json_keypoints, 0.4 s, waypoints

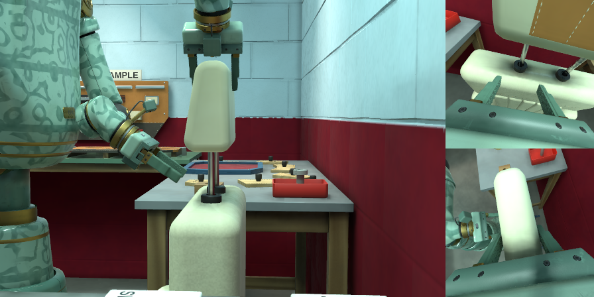R 469 -37 287, -5 50 -86, 100 10 0, 67. L 380 19 101, 82 9 -57, 9 -100 -2, 75. Base. Camera 656 -1175 225, -15 99 -6, 99 15 0
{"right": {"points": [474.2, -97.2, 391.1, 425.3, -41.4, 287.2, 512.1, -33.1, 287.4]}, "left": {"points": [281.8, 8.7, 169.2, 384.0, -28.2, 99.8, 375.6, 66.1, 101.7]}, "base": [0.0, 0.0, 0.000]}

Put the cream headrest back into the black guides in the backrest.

{"right": {"points": [473.4, -98.3, 352.1, 429.5, -42.0, 248.3, 506.3, -34.5, 248.5]}, "left": {"points": [281.2, 8.8, 169.3, 383.5, -28.1, 100.0, 375.1, 66.2, 101.9]}}
